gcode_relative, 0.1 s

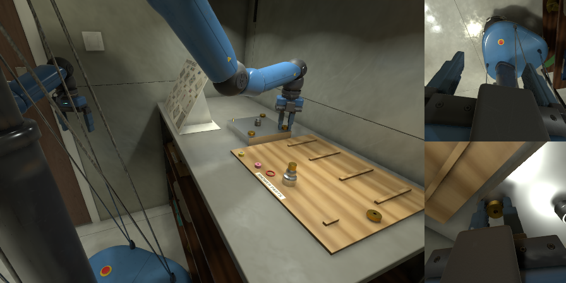R 544 -511 48, 0 0 -100, -15 99 0, 26. L 243 260 46, 0 0 -100, 25 -97 0, 94. Base. Camera -293 -485 377, 84 29 -46, 33 -94 1

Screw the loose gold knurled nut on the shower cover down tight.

T1 G91 G1 X0.0 Y0.0 Z0.0 A0.0 B0.0 C-9.9 S40.7
